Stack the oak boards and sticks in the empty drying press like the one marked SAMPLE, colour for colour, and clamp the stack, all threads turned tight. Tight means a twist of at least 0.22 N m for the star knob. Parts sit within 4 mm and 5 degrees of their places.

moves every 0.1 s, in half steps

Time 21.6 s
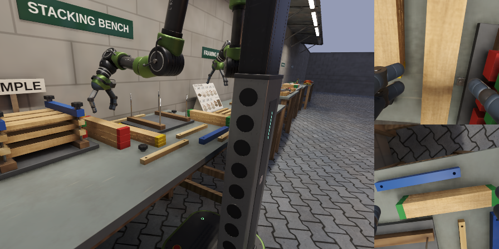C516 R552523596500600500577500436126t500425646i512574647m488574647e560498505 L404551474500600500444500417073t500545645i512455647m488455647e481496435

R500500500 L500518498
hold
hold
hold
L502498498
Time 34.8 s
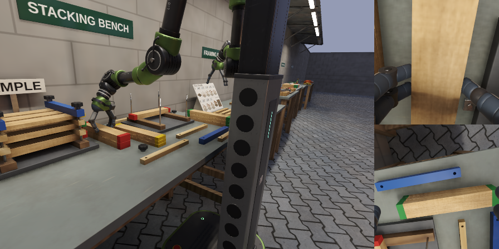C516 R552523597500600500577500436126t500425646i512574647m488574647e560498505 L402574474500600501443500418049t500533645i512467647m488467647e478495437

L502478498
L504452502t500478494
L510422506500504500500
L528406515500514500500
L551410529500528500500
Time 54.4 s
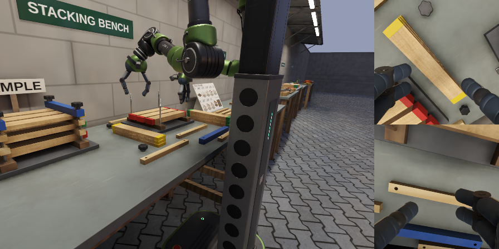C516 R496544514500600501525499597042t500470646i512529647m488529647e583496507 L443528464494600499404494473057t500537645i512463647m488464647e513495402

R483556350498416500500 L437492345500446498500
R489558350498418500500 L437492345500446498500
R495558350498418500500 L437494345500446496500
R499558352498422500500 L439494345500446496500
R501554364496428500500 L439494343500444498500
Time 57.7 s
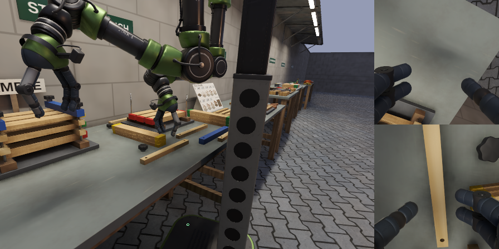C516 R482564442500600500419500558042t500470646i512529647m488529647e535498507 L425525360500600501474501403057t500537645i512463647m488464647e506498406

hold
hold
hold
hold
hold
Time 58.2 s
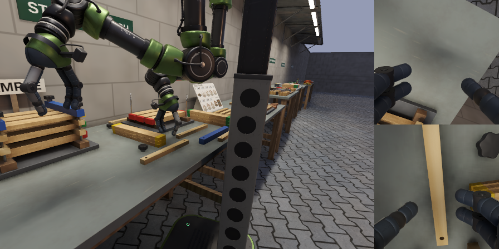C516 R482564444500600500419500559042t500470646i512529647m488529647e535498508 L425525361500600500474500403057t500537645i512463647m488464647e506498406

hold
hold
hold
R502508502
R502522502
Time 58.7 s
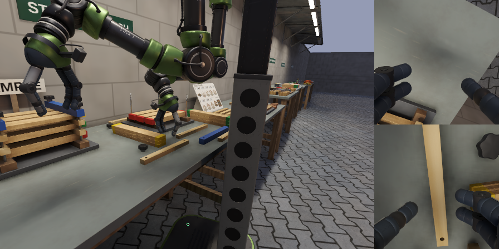C516 R482565443500600500419500559042t500470646i512529647m488529647e535498507 L425525361500600500474500403057t500537645i512463647m488464647e506498406

R500542500
R500556500
R502554500
R502544502
R502526502
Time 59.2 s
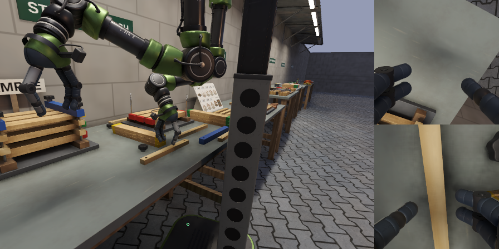C516 R482575443500600500419500559042t500470646i512529647m488529647e533498506 L425525361500600500474500403057t500537645i512463647m488464647e506498406

hold
hold
R502500500
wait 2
R502506500
R502516498
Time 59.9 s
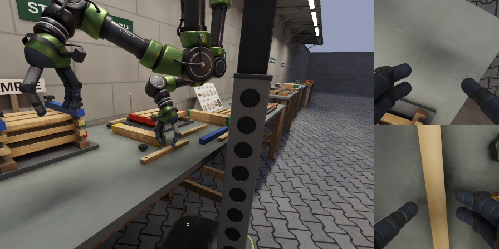C516 R482576443500600500419500559042t500470646i512529647m488529647e533498506 L425525361500600500474500403057t500537645i512463647m488464647e506498406

R502532498
R502542498t500505500i500496500m500496500
R502540500i500495500m500495500
R502532500t500505500i500495500m500495500
R502520502t500505500i500495500m500495500
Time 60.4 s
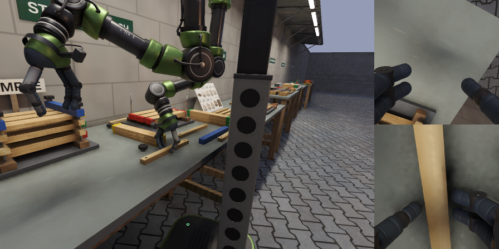C516 R482583443500600500419500559034t500474646i512525647m488525647e531498504 L425525361500600500474500403057t500537645i512463647m488464647e506498406

Rt500505500i500495500m500495500
Rt500505500i500495500m500495500
Rt500505500i500495500m500495500
Rt500505500i500495500m500495500
Rt500501500i500499500m500499500
R502500500t500509497i500494498m500494498
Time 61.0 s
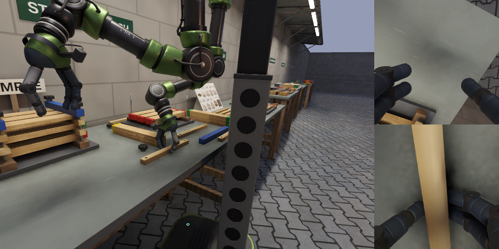C516 R482585443500600500419500559022t500480646i512519647m488519647e531498504 L425525361500600500474500403057t500537645i512463647m488464647e506498406

Rt500517492i500488495m500488495
Rt500522489i500484493m500484493
Rt500520491i500484494m500484494
R502492500i500482494m500482494
R502480500
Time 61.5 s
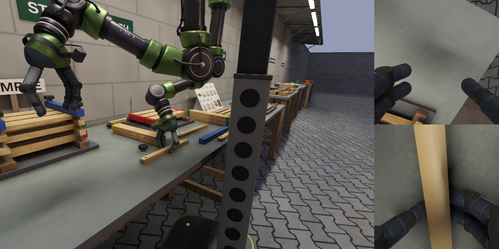C516 R482585443500600500419500559019t500483644i512519646m488519646e531498504 L425525361500600500474500403057t500537645i512463647m488464647e506498406

R500456504498502500500i500482493m500482493
R498428508498504500500
R490404524500512500500
R477394548502526500500
R462400573502542500500
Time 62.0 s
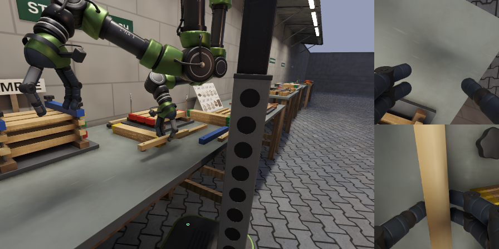C516 R481572445500600499421500562019t500483644i512519647m488519647e535498508 L425525361500600500474500403057t500537645i512463647m488464647e506498406

R448418595502554500500
R442432609502562502500
R438440615502566502500
R436444617502568502500
R434444617502568500500
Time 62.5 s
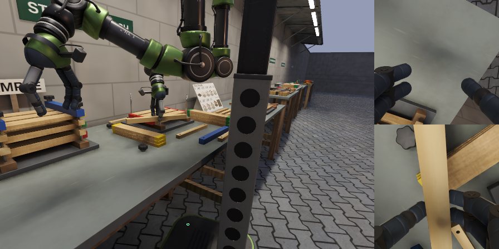C516 R468555468499600500457500590019t500483644i512519647m488519647e543498510 L425525361500600500474500403057t500537645i512463647m488464647e506498406

R434444617504568500500
R434444617504568500500
R434444617504568500500
R436444619504568500500
R434444619504568500500
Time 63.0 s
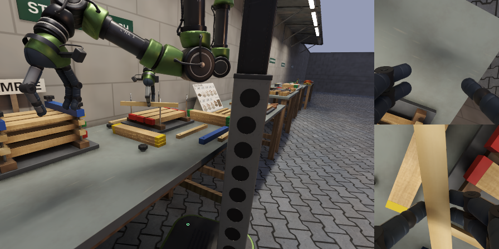C516 R454543492501600501505499600019t500483644i512519647m488519647e540498507 L425525361500600500474500403057t500537645i512463647m488464647e506498406

R434444619504568500500
R436444613504566500500
R440448607502562500500
R448458591502552500500
R461474571502540500500
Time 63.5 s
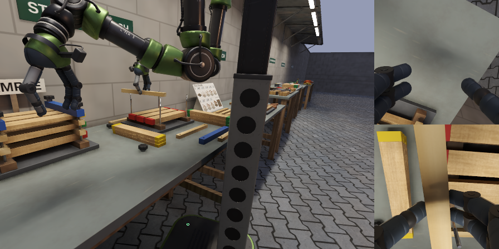C516 R441533513502600502545497589019t500483644i512519647m488519647e529498508 L425525361500600500474500403057t500537645i512463647m488464647e506498406

R475492547502528500500t500518493
R487512526
R496518510
R500514502
R502506500
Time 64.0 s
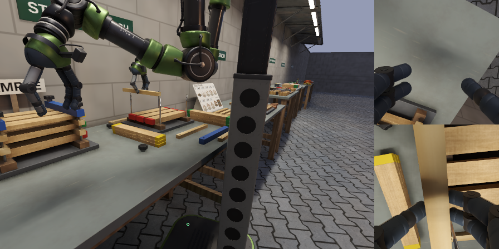C516 R437533521503600502559497581019t500482645i512519646m488519646e526498510 L425525361500600500474500403057t500537645i512463647m488464647e506498406

hold
hold
hold
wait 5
R508498508
R516498518502502500500
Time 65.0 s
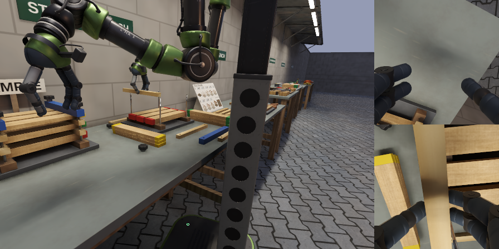C516 R437534521502600503559497581019t500482645i512519646m488519646e526498509 L425525361500600500474500403057t500537645i512463647m488464647e506498406

R523502528502502502500
R527508533
R521516526
R514522514
R506522506
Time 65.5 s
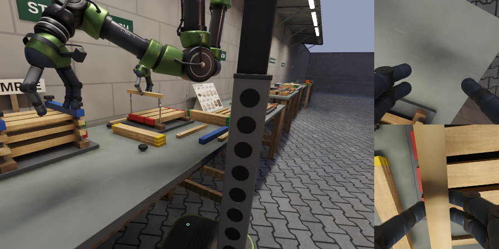C516 R441537527502600503560497580019t500482645i512519646m488519646e529498509 L425525361500600500474500403057t500537645i512463647m488464647e506498406

R502516502
R502510500
hold
hold
hold
R502508500
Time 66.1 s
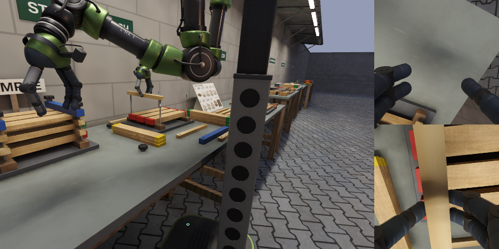C516 R441539527502600503560496580019t500482645i512519646m488519646e530498509 L425525361500600500474500403057t500537645i512463647m488464647e506498406

R502522500
R502548500
R502570500
R502588500
R502596500
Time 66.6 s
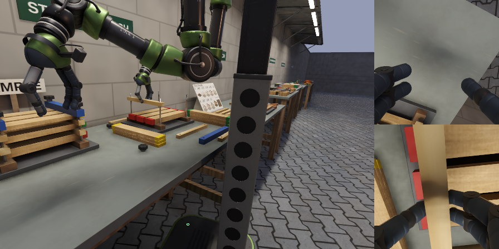C516 R441549527502600503560496580019t500482645i512519646m488519646e531498508 L425525361500600500474500403057t500537645i512463647m488464647e506498406

R502590500
R502578498
R502556498
R502538498t500513495i500486495m500486495
R502520500t500505499i500495499m500495499
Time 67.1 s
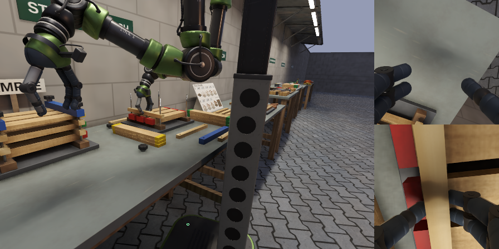C516 R441565527502600503560496580019t500482645i512519646m488519646e530498508 L425525361500600500474500403057t500537645i512463647m488464647e506498406

Rt500499500i500501500m500501500
R502502500t500498500i500502500m500502500
Rt500497500i500503500m500503500
Rt500496500i500504500m500504500
Rt500494500
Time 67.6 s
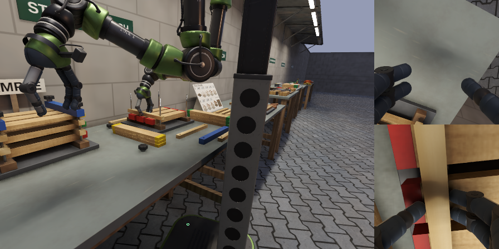C516 R441566527502600503560496580027t500478645i512523647m488523647e530498508 L425525361500600500474500403057t500537645i512463647m488464647e506498406

Rt500494501
Rt500494501
Rt500495501
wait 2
R502488500
R502472500t500496501i500502500m500502500
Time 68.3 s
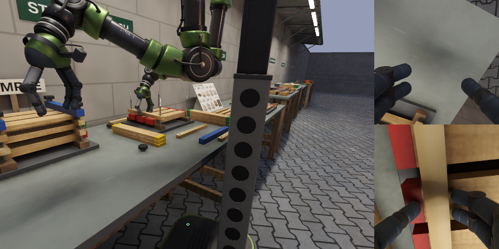C516 R441566527502600503560496580034t500473645i512524647m488525647e530498508 L425525361500600500474500403057t500537645i512463647m488464647e506498406

R502442500502498500500t500498500
R500416502502492500500t500501500
R496402508502474504500
R492402514502454508500
R490422522510430520500
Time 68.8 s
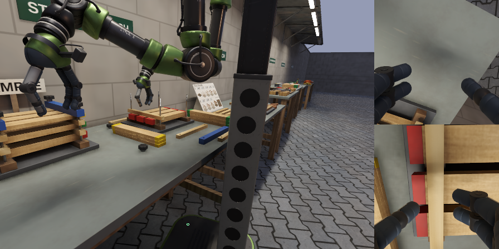C516 R440550528499600505549497587037t500472646i512526647m488526647e529498509 L425525361500600500474500403057t500537645i512463647m488464647e506498406

R485446528519410532500
R485464532529398543500
R483470532539394547500
R483472532549394543500
R481472532559396537500
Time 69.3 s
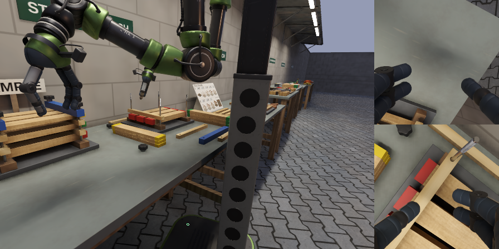C516 R436541534469594513491484598037t500472646i512526647m488526647e530498509 L425525361500600500474500403057t500537645i512463647m488464647e506498406

R479472534565396527500
R477472534572396517500
R475472535574396504500
R475474535576398492500
R475476537576400482500
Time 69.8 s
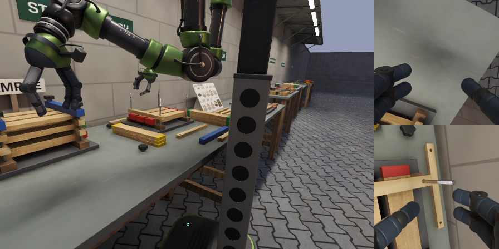C516 R430535542441578520433439541037t500472646i512526647m488526647e530498509 L425525361500600500474500403057t500537645i512463647m488464647e506498406

R475480537575402474500
R473482537569400463500
R473486537563400453500
R471490537553400443500
R471494537541400435500
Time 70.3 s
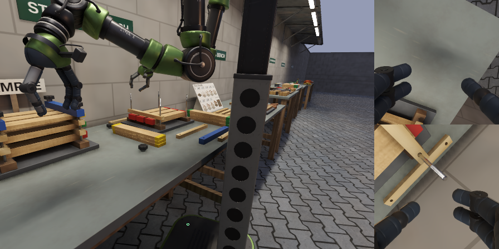C516 R424532550448584517420459456037t500472646i512526647m488526647e519497511 L425525361500600500474500403057t500537645i512463647m488464647e506498406

R471498537529398431500
R473502537519394430500
R473504537509392434500
R475506537501388440500
R475508539499384454500
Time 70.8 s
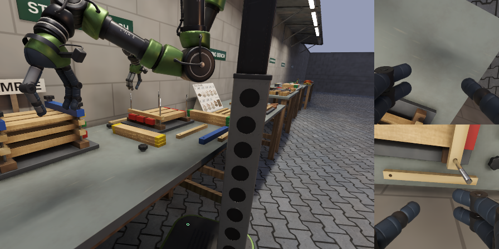C516 R418533558486599503467498406037t500472646i512526647m488526647e502492516 L425525361500600500474500403057t500537645i512463647m488464647e506498406

R475512539501378468500
R475520541502376484500
R475532539502376494500
R477564538502384502500
R479598532502396504500
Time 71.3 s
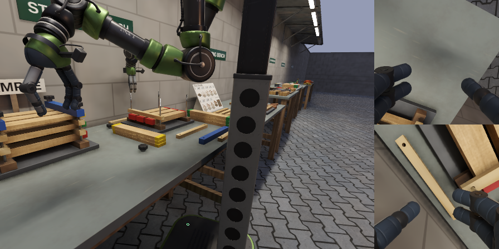C516 R412539566502600499552498414037t500472646i512526647m488526647e501491520 L425525361500600500474500403057t500537645i512463647m488464647e506498406

R486632524502422504500
R490650516500446504500
R496648508500468504500
R500630502
R504598498
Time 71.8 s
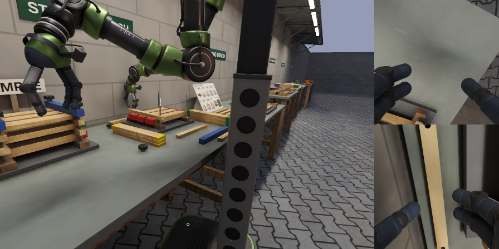C516 R410567570501600500581499441037t500472646i512526647m488526647e500490523 L425525361500600500474500403057t500537645i512463647m488464647e506498406

R504566498500498502500
R502536498
hold
hold
hold
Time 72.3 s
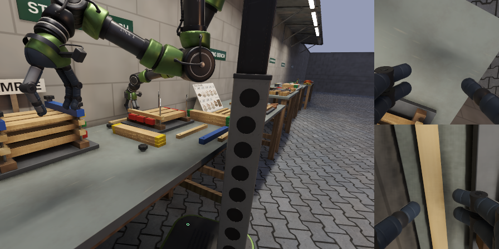C516 R410576569500600500582500442037t500472646i512526647m488526647e497489525 L425525361500600500474500403057t500537645i512463647m488464647e506498406

hold
R504506500
R504516500
R504530500
R504540498
R502538498
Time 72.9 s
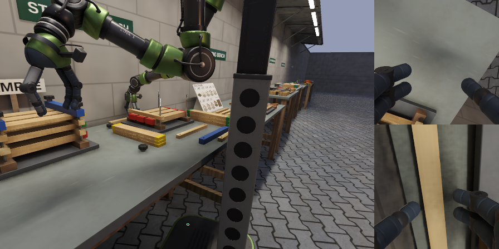C516 R410580569500600500582500442037t500472646i512526647m488526647e495488525 L425525361500600500474500403057t500537645i512463647m488464647e506498406

R502532498
hold
hold
hold
R504500500t500505500i500495500m500495500
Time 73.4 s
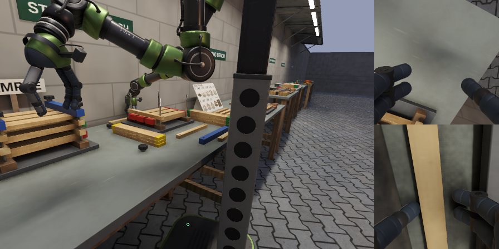C516 R410584569500600500582500442036t500472646i512526647m488526647e493487527 L425525361500600500474500403057t500537645i512463647m488464647e506498406

Rt500506500i500494500m500494500
R502500500t500506500i500494500m500494500
Rt500500499i500494500m500494500
Ri500494500m500494500
Rt500498500i500494500m500494500
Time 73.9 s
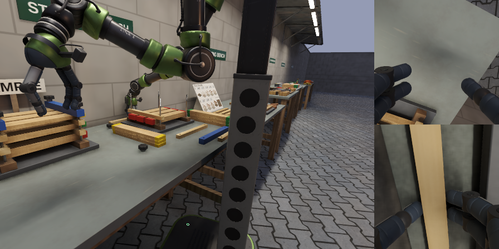C516 R410585569500600500582500442024t500476645i512517647m488517647e493486527 L425525361500600500474500403057t500537645i512463647m488464647e506498406

Ri500494499m500494499
Ri500494499m500493499
Rt500505499i500497499m500496499
Rt500514496i500492497m500492497
Rt500521492i500487494m500487494
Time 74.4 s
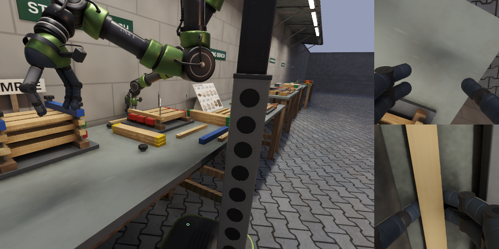C516 R410585569500600500582500442021t500476646i512514647m488514647e493486527 L425525361500600500474500403057t500537645i512463647m488464647e506498406

Rt500522491i500484493m500484493
Ri500483493m500483493
R502498500
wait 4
R502486500
R502470500
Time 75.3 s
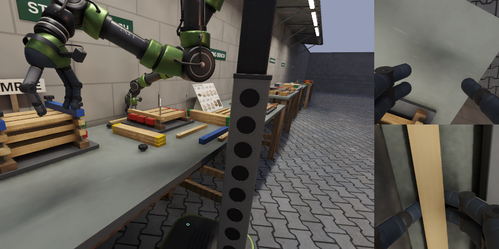C516 R410584569500600500582500442019t500478645i512514647m488514647e493487527 L425525361500600500474500403057t500537645i512463647m488464647e506498406

R504438500
R504408498
R506376498500502500500
R510354498500506500500
R518342498500510500500
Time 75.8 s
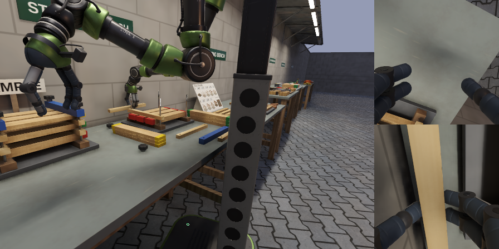C516 R411562569500600500580501441019t500478645i512514647m488514647e502491522 L425525361500600500474500403057t500537645i512463647m488464647e506498406

R526338499498516500500
R538340497498524498500
R552346497498534498500
R572364495498546498500
R588388494498560498500
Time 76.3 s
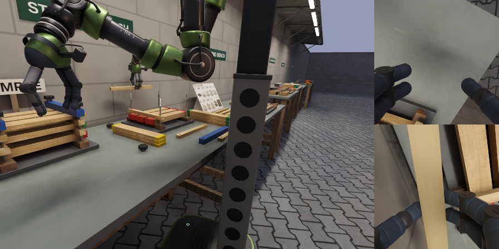C516 R419533569500600500568500427019t500478645i512514647m488514647e508494520 L425525361500600500474500403057t500537645i512463647m488464647e506498406

R604426494498570498500
R610458494498576498500
R616482494498580498500
R618494494498582498500
R618500494498582498500
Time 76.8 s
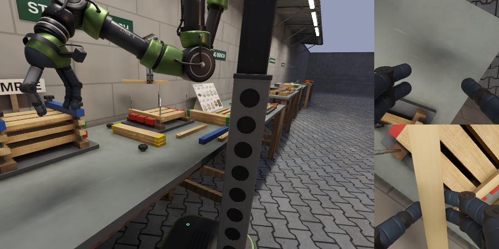C516 R441523567499600498522498402019t500478645i512514647m488514647e518497515 L425525361500600500474500403057t500537645i512463647m488464647e506498406

R618502494498582498500
R618502492498582498500
R618500492498580498500
R612502494498576498500m500482492
R602508496498570500500
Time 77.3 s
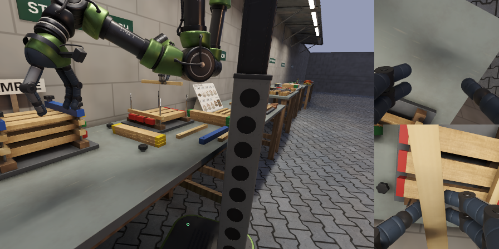C516 R467523566498600497461496408019t500478645i512514647m488514647e529498510 L425525361500600500474500403057t500537645i512463647m488464647e506498406

R580530496498556500500
R558552497498540498500
R534558499500522498500
R516550498500510498500
R506528500
